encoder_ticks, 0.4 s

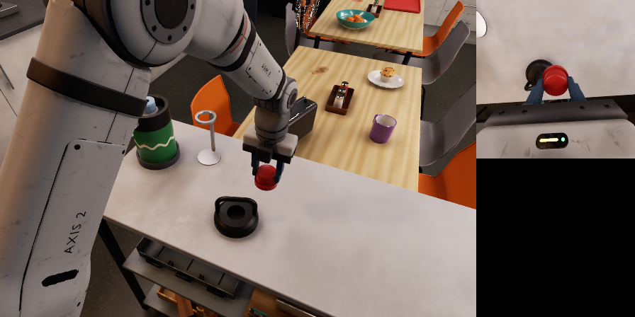R joints 21 35 101 0 45 -10, 567 -197 171, -1 0 -100, -19 -98 0, 46. Torso joints 606. Camera 64 -239 705, 70 16 -70, 22 -97 0
2289,2445,3194,2046,2557,1933,46,606

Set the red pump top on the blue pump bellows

2181,2424,3155,2051,2618,2038,34,606
